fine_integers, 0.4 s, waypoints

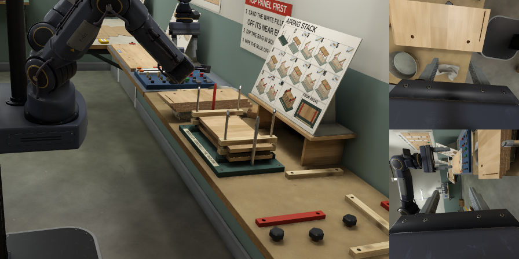R 456 -101 245, 23 96 -18, 1 -19 -98, 64. L 569 133 223, 1 -18 -98, -100 -7 0, 66. Base. Camera -6 -1555 606, 33 87 -36, 94 -33 8
45638,-10117,24452,-17497,1612,-2169,6402,56907,13272,22270,22087,-20498,1989,6601,0,0,0

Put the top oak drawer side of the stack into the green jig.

45607,-10142,24301,-17492,1604,-2166,6402,62154,12935,19864,22147,-20537,1913,6601,-8,7,1
